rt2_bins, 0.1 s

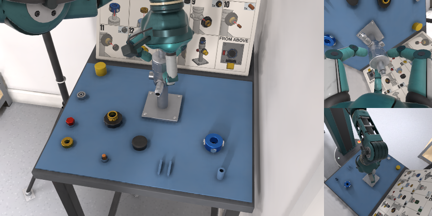R 558 -226 137, 22 12 -97, 87 44 25, 50, tips 0 -35 139, 28 16 138, -28 16 138. Base. Camera 14 -358 613, 65 16 -74, 23 -97 -1

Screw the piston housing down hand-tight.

0 128 129 128 128 128 168 164 128 128 128 128 128 128 128 128 128 128 128 128
